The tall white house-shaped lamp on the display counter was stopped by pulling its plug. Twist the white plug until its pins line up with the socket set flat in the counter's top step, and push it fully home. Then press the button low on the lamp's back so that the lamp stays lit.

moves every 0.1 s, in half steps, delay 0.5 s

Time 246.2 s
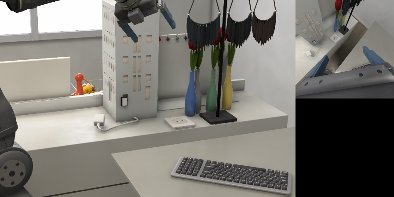C519 R505574596549574546587460472110

hold
R492504508496498499500
R481508522491494498500
R464516541483490499500
R444524561474484497495
R435526570471480492500
R432522567472478489493
R434520562473476487500
R438518555475474486497
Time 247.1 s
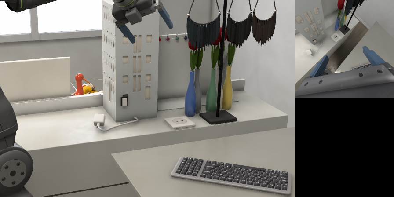C519 R501576601548577543588457478110

R443518547478472488500
R447518542478472489497
R451520534478470489500
R457522531481468491500
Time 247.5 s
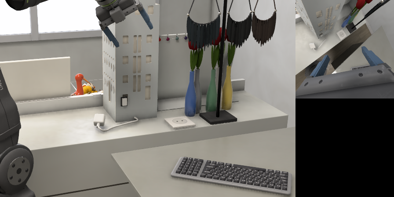C519 R487581615549581533585448502103

R463526525481466493500
R470526519482466495496
R475528513482466497500
R479530512482466497497
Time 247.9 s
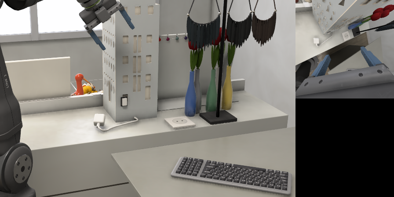C519 R475585624550581530577443528098

R484530509485466498500
R485530506483464499500
R490530503484464500500
R493532504485466500495
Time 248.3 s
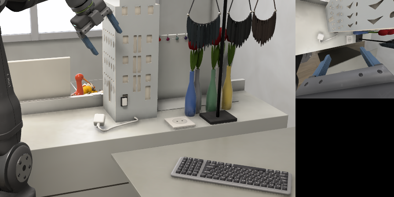C519 R468591628546583531564445554094

R496532501487466499500
R498532501486464502500
R500532500488462501500
R502532499487462499495
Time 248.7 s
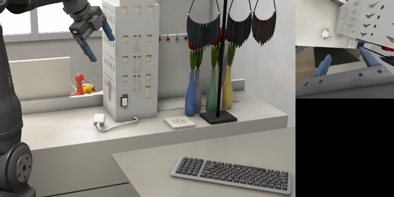C519 R465597630539587531546452575091

R502530499487464499500
R504530499490464501500
R504530499490464501500
R504528501489464499495
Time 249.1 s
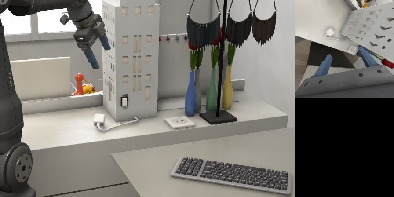C519 R465604630531590532525460588086

R505530503489462499500
R504530501489462499500
R504530501489462497500
R501528502489462497497
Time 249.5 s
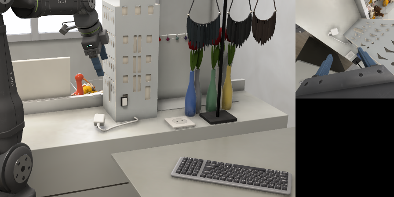C519 R465611630522592532500468595081

R499528502489464497500
R499530504489464497500
R499530504489464497500
R497530505487464497500
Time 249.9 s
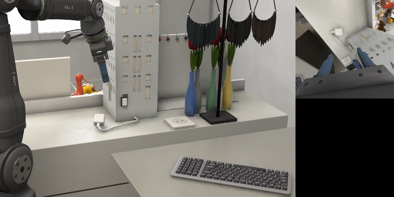C519 R466617630515594529472476593076

R495530504487464497500
R493530506487464497500
R491528505487464497500
R491528507485464498500
